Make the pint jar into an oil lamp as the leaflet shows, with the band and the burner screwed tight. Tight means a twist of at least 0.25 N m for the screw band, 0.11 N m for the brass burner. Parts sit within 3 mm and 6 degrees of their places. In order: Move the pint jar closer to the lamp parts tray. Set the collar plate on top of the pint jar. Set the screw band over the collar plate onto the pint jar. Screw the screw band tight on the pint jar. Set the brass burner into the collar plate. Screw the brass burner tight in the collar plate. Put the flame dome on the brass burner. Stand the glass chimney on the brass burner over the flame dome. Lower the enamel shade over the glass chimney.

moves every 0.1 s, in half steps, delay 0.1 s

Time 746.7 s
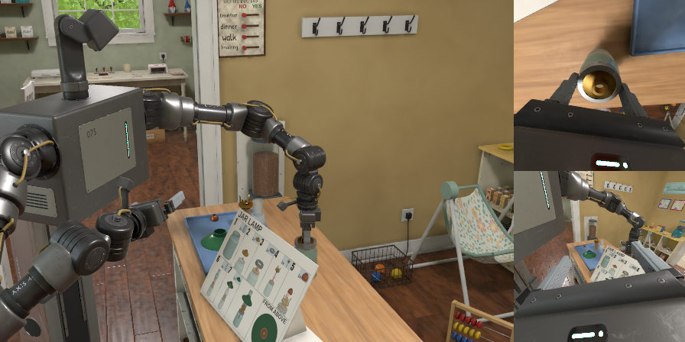C519 R441613527526507596592469478110e376635428 L541698631500600500512500599073e500600666

L500512500500610500500
L500512500500620500500
L499512502500622500500e507480490
L499512502500622500500
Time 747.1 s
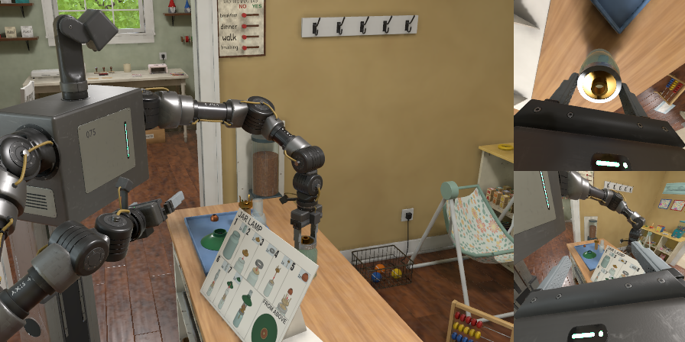C519 R441613527526507596592469478110e376635428 L541699631500600500578500563074e502597664

L499510502500620500500
L499510502502620501500
L499510502502622501500
L499510502500622500500
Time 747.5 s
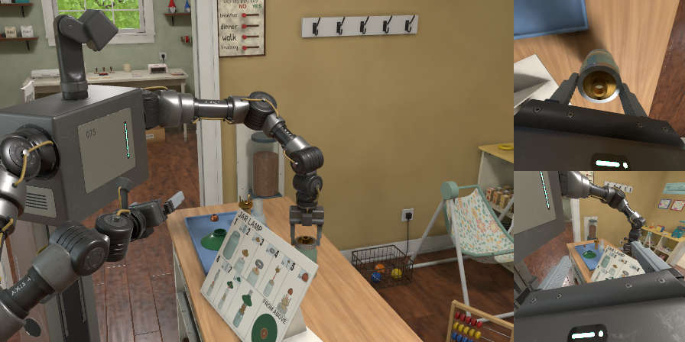C519 R441613527526507596592469478110e376635428 L541699631500600500598500482073e503592662

L499510502500620500500e501502498
L499510502500622500500e500506500
L499510502500622500500e499508502
L499510502500620500500e499508502
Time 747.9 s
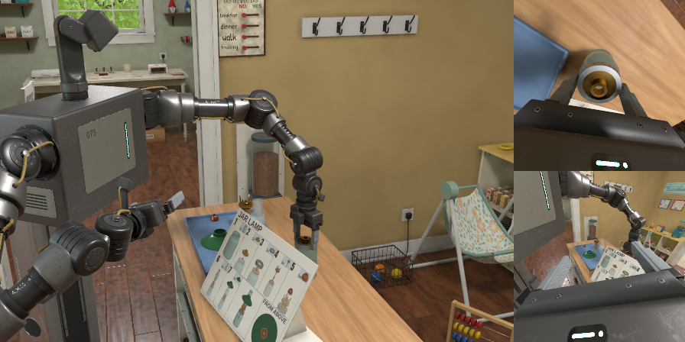C519 R441613527526507596592469478110e376635428 L541699631500600501549500413073e504591661

L499510502500618500500e500504500
L500510500500620500500e500508500
L500510500500620500500e501506498
L499510502500620500500e499504502
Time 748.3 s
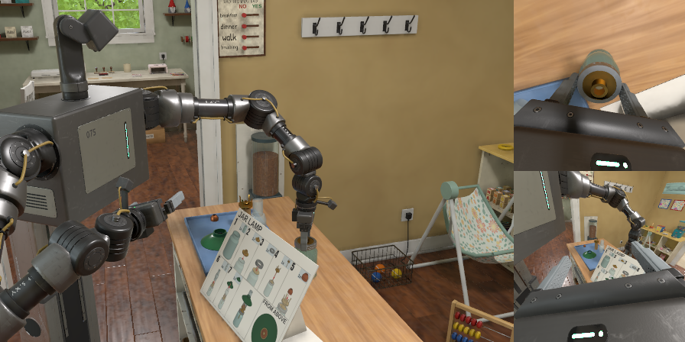C519 R441613527526507596592469478110e376635428 L541699631501600501467501406073e503591662

L500510500500620500500e500508500
L500510500500620500500e501506498
L500510500500622500500e502506497
L500508500500622500500e501504498
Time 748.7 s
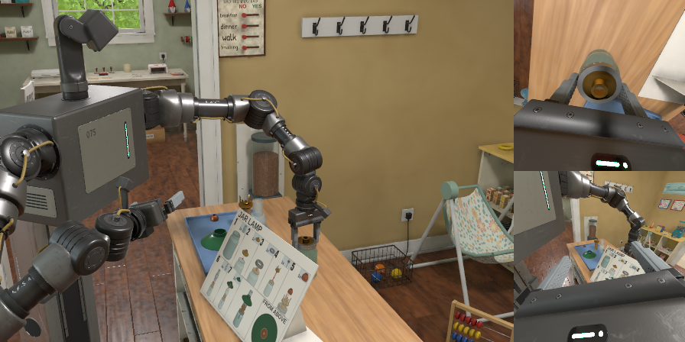C519 R441613527526507596592469478110e376635428 L541699631501600500407501463073e503591662

L500508500500616500500e502502497
L499504502500600500500e502494497
L499502502500576500500
L499502502500544500500
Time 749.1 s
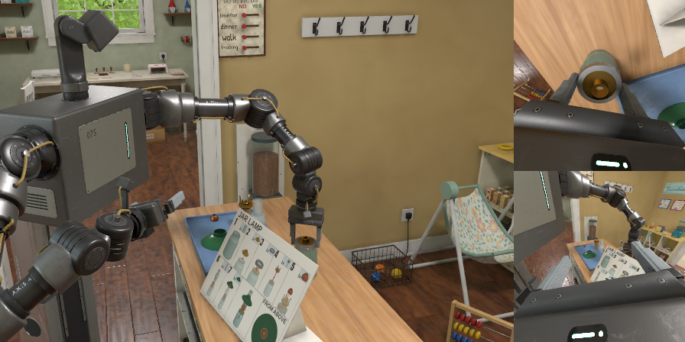C519 R441613527526507596592469478110e376635428 L541699631501600499405501531073e504590662

hold
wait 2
L500502500500500500515
hold
hold
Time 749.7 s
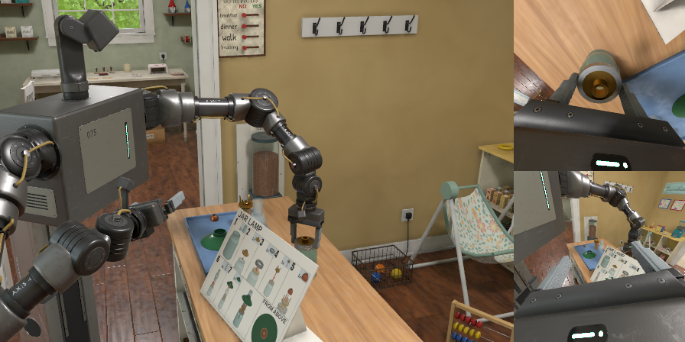C519 R441613527526507596592469478110e376635428 L541699631500600499413501549073e504590661

hold
hold
L500498500
L500488500
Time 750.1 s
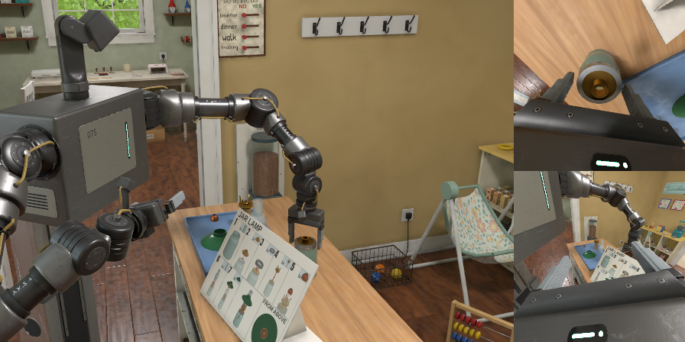C519 R441613527526507596592469478110e376635428 L541700631500600499413501549088e504590661

L500472500
L500470500500480500500
L500482500500444500500
L500496500502412501466
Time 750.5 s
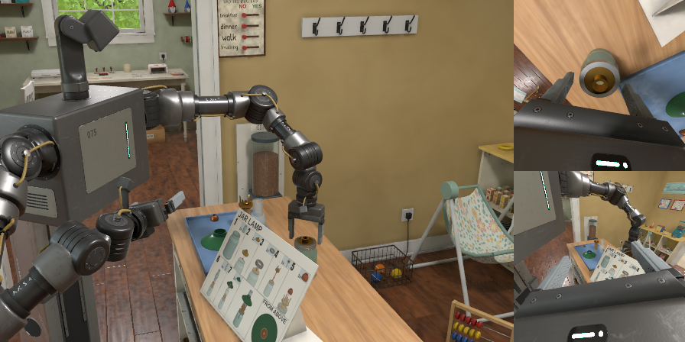C519 R441613527526507596592469478110e376635428 L541695631501600499410501544088e503587663

L500500500502394501500
L500500500500386500500
L499500502500384500500
L499500502499382502500
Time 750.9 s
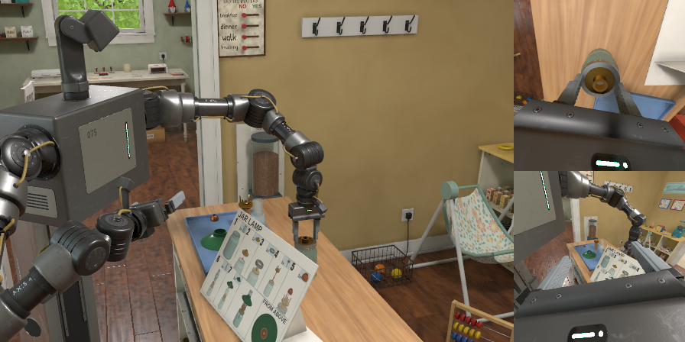C519 R441613527526507596592469478110e376635428 L541695631501600500406501465054e502591665

L500500500500382500500
L500500500500382500500
L500502500500384500500e499514502
L500500500500384500500
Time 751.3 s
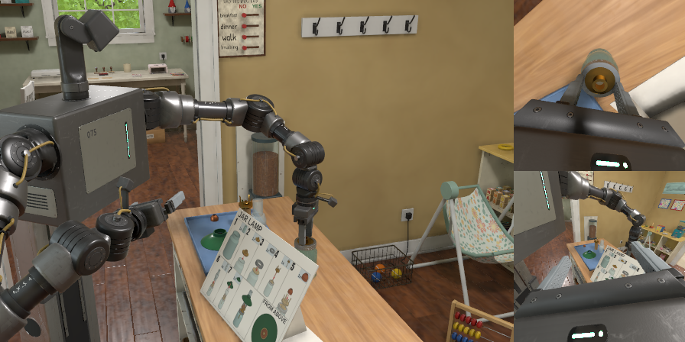C519 R441613527526507596592469478110e376635428 L541695631500600500465500406054e501595666

L499500497500382500500
L499500502500384500500
L499500502499382502500
L500500500500382500500
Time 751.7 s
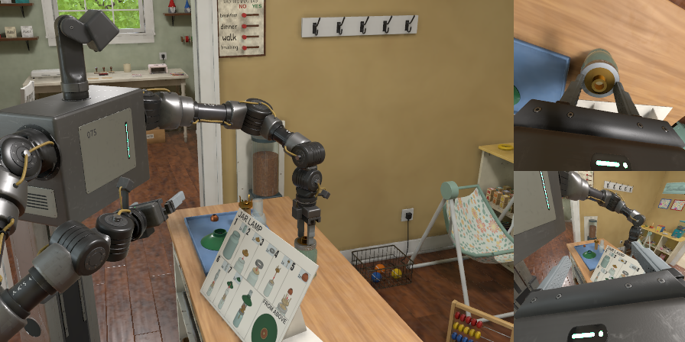C519 R441613527526507596592469478110e376635428 L541695631500600500547500412054e500598667

L499500497500384500500
L498500499500390500500
L499500502499396502500e501508498
L500502500500424500500
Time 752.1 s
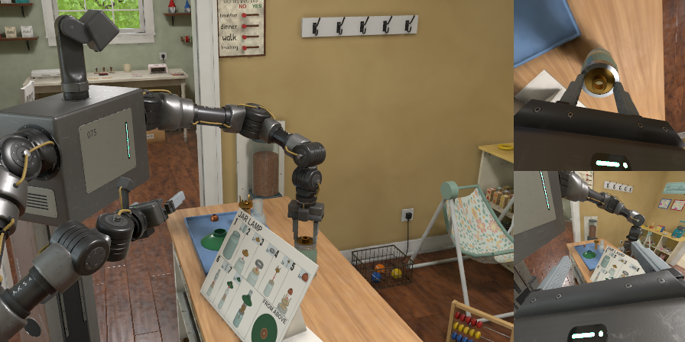C519 R441613527526507596592469478110e376635428 L540695631501600500597499475054e499602668

L500508500500462500500
L500514500
L500520500
L500524500500518500500
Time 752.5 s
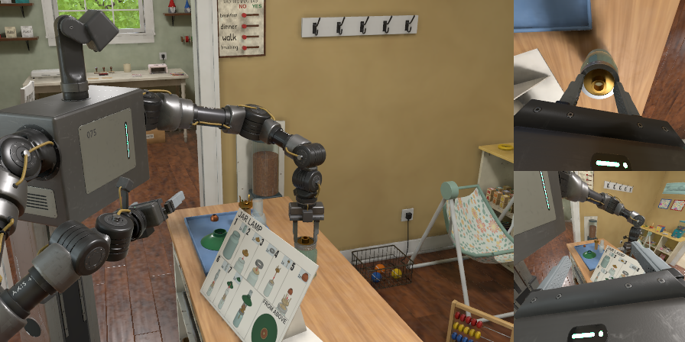C519 R441613527526507596592469478110e376635428 L540696631500600500600500501055e499603668

L500530500500544500500
L500532500500574500500
L501532498500596500500
L501532498500608500500
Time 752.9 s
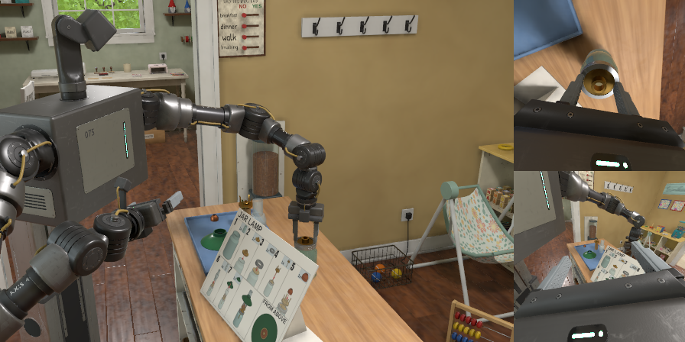C519 R440613527526507596592469478110e376635428 L541696631500600500594500465054e499603667

L498532499500612500500
L498532499500614500500
L498532499499614502500e505492492
L498532499499612502500
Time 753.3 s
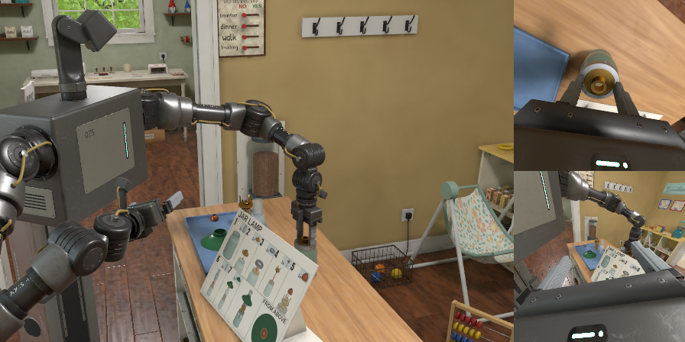C519 R440613527526507596592469478110e376635428 L541696631501600501541500409054e500600666

L497534501499612502500
L497534501499612502500
L497534501499614502500
L498534503499614502500
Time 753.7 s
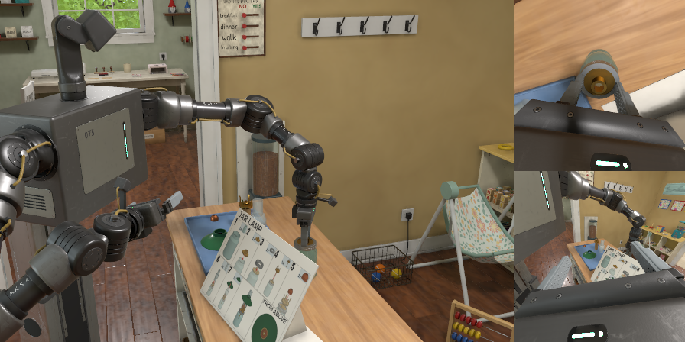C519 R440613527526507596592469478110e376635428 L541696631501600500465500406054e502596665

L498534503499614502500
L498532503501612503500e509494482
L498532503501612503500e506490483
L498532503499612502500
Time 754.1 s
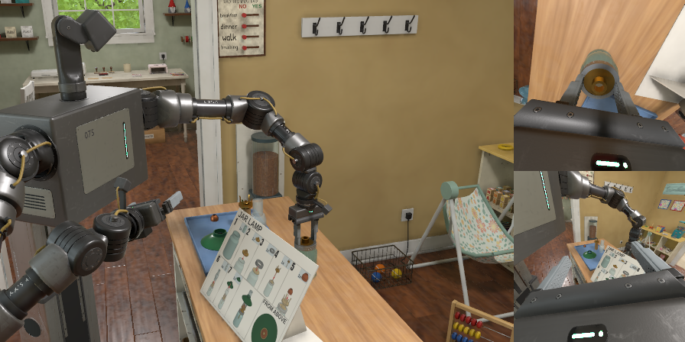C519 R440613527526507596592469478110e376635428 L541696631500600500408500460054e503592663

L500532504499612502500e504508491
L500532507500604500500
L500532507500586500500
L500532507499558502500
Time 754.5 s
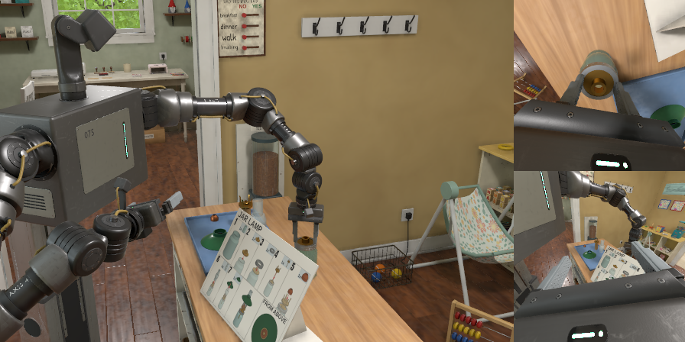C519 R440613527526507596592469478110e376635428 L540696630500600500405500532055e504590662

L502532508499530502500
hold
hold
L500516507
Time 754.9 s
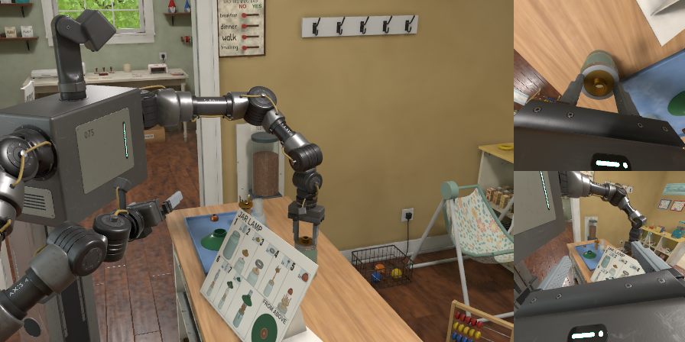C519 R440613527526507596592469478110e376635428 L540696630500600500412500548055e504589661

L500502507
L500496507
L498490506
hold
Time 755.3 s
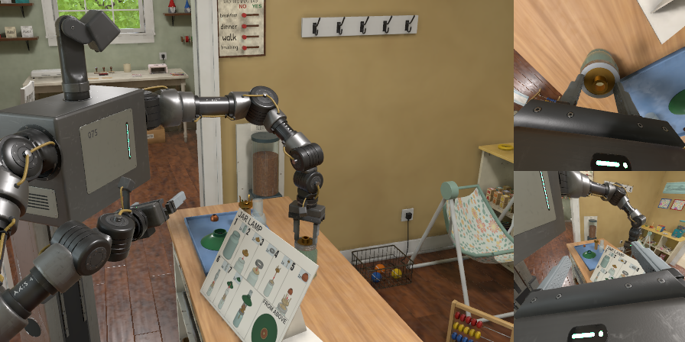C519 R442613527526507596592469478110e376635428 L541696631499600500413500549054e504588662

hold
hold
hold
L502502501
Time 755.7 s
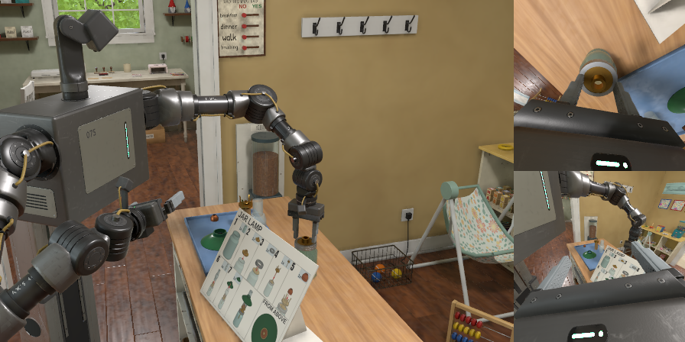C519 R441613527526507596592469478110e376635428 L540695631500600500413500549054e503587662

hold
hold
L498502499
L501504498501494498500
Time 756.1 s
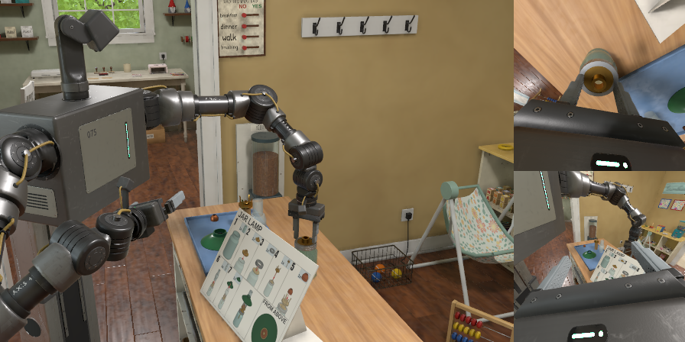C519 R441613527526507596592469478110e376635428 L540695631499600500413500549054e504587662

L500504500501470498500
L502502501500442500500
L502500501500428500500
L500502500500430500500
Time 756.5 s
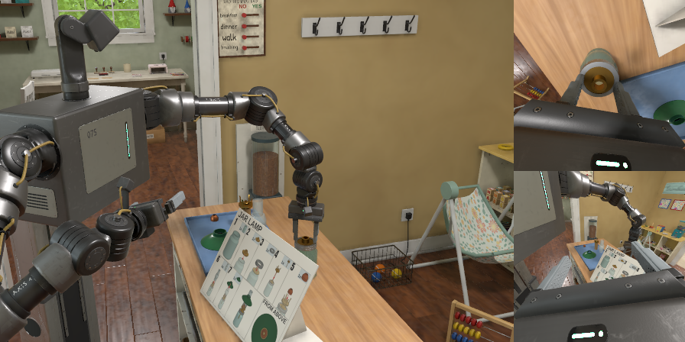C519 R441613527526507596592469478110e376635428 L541695631500600500403500523054e503588663

L500506500501454498500
L502512501
L500520500
L500526500500504500500
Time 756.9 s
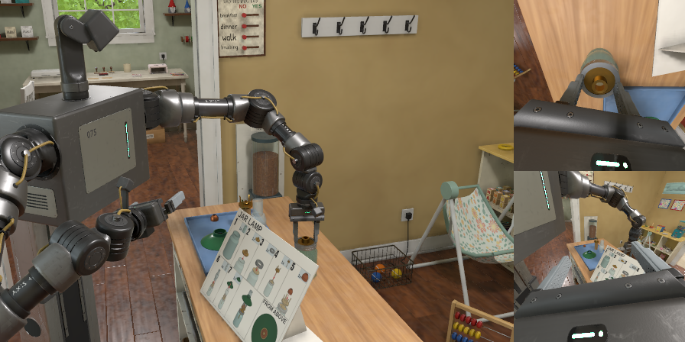C519 R441613527526507596592469478110e376635428 L541696631500600501400500495055e503591663

L500534500500520500500
L500538500500538500500
L499540502500556500500
L501540506500564500500
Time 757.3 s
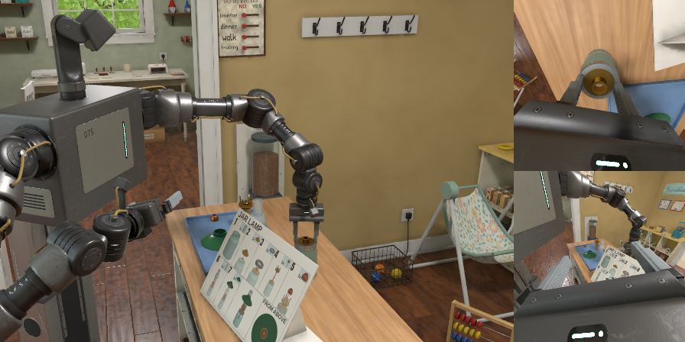C519 R440613527526507596592468478110e376635428 L541696630500600500401500512054e503591662

L499540509500560500500
L500540512500546500500
L501540513500528500500
hold
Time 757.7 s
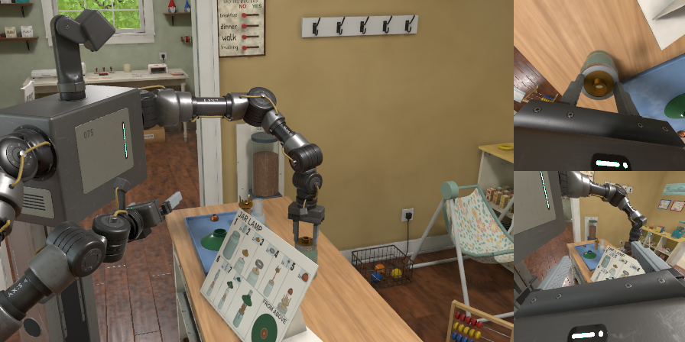C519 R440613527526507596592468477110e376635428 L541696629500600500411500545054e504589661

hold
L501520513
L501504513
L502496511
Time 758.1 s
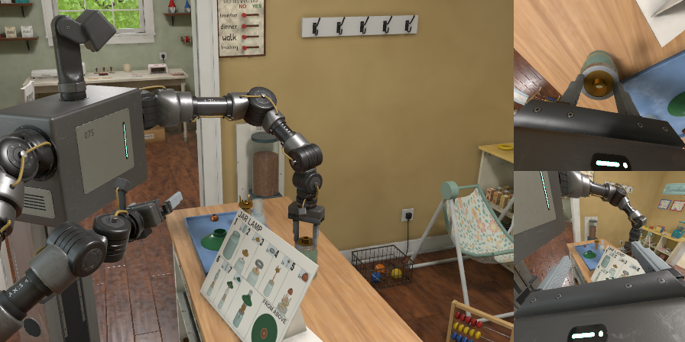C519 R440613527526507596592469478110e376635428 L540696630500600500412500547054e504589661

L500490507
hold
L498492496
L500498496
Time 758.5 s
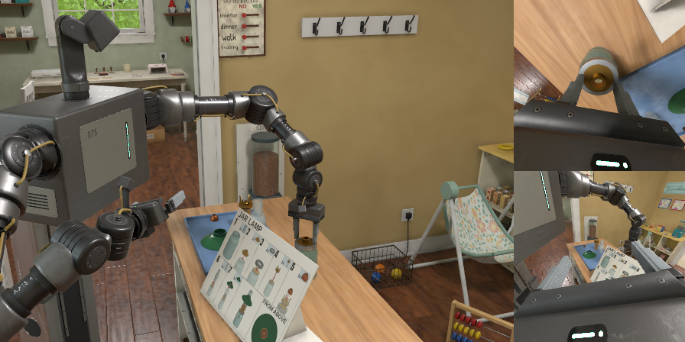C519 R441613528526507596592469478110e376635428 L541695631500600500412500548054e503587663

L502500497500502500500
L502502501
hold
L499484502
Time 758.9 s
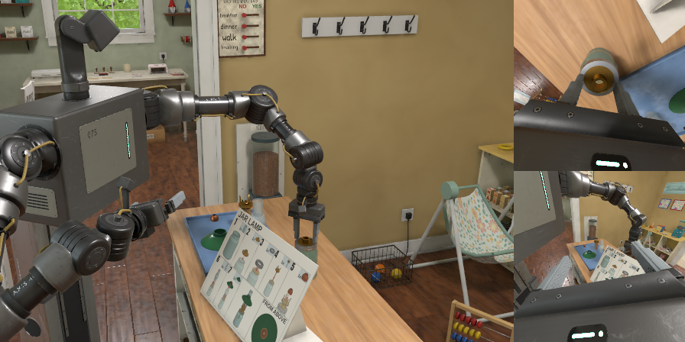C519 R442613527526507596592469478110e376635428 L541695631500600500413500549054e503587663

L497454501
L496434507500490500500e492454523
L490430520500476500500
L478440541500452500524
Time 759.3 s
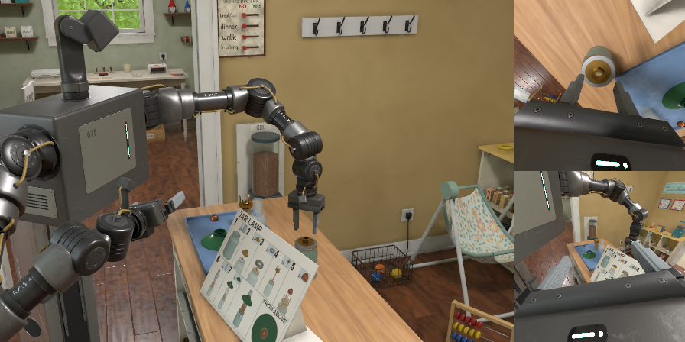C519 R441613527526507596592469478110e376635428 L540685632501600500411501545054e502582665

L465458561500424500500
L457478577499406502500
L456494583499398502500
L453504584501396503500
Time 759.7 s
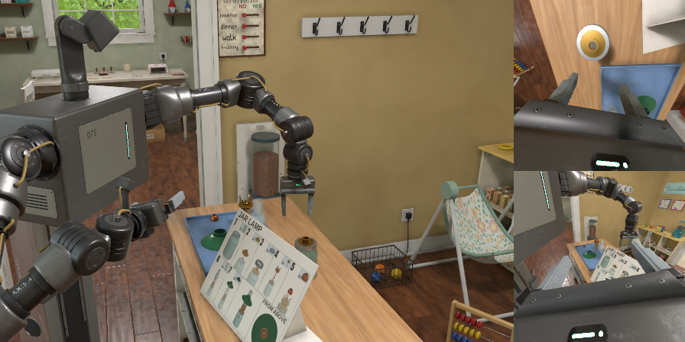C519 R441613527526507596592469478110e376635428 L533677645501600500400501490078e495578680

L454508582502394501500e444510571
L454508582500394500500e439506568
L454508582500394500500
L452510586501394503500
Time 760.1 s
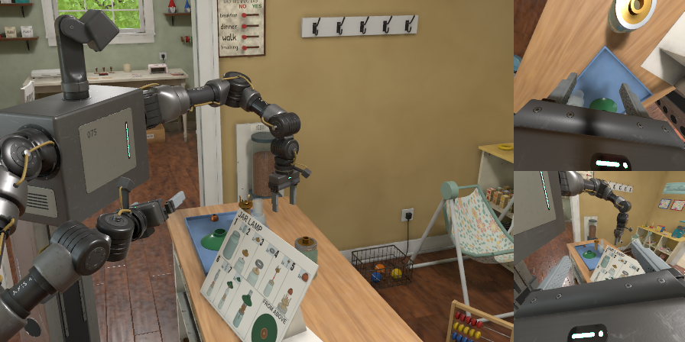C519 R441613527526507596592469478110e376635428 L523678663501600500435500424078e483580695

L453510584502396501500
L455508585500396500500
L453508584500394500500
L453508584500394500500
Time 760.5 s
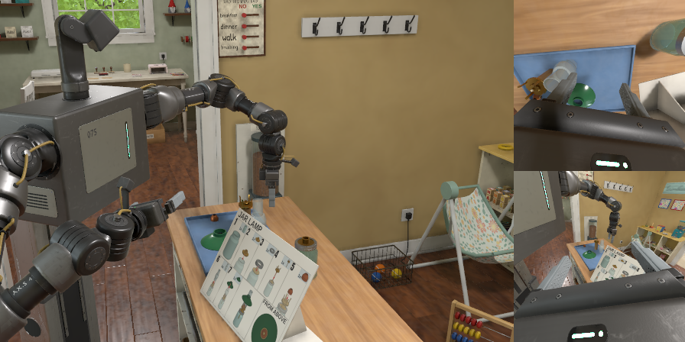C519 R441613527526507596592469478110e376635428 L514680680500600500506500400078e468584706

L454508582500394500500
L454510582500396500500
L453510584502394501500
L455510585502394501500e437514521
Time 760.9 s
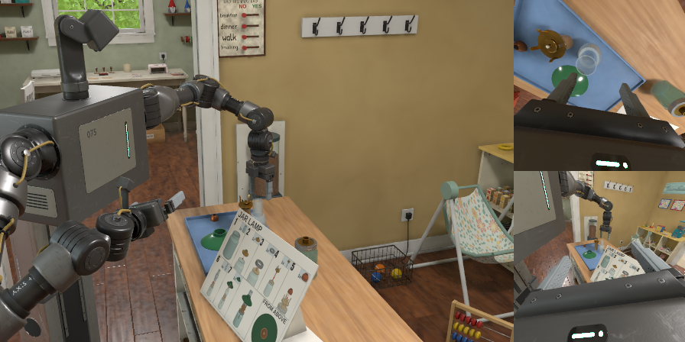C519 R441613527526507596592469478110e376635428 L504682698500600500574500433078e454586714

L454512582500396500500
L457514577500400500500
L459518571500410500500
L471520553500432500500
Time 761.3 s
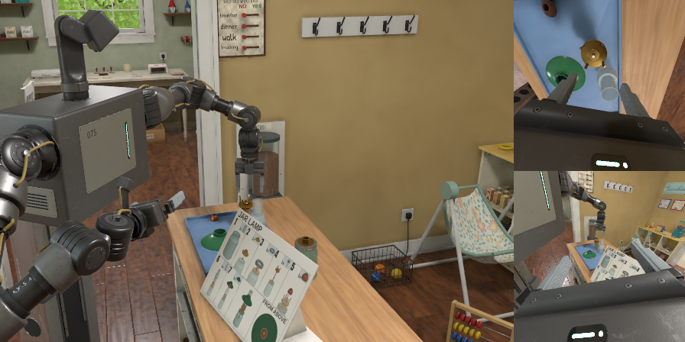C519 R441613527526507596592469478110e376635428 L494685715500600500600500500078e441588719

L480526535502458501500e489512502
L492522516502480501500e503508499
hold
hold
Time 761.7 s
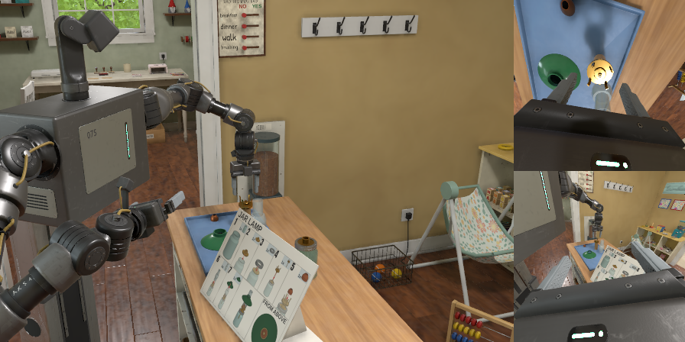C519 R441613527526507596592469478110e376635428 L491689721500600500596500528078e438590719

hold
hold
L500520500
L500540500498502499500e525490495
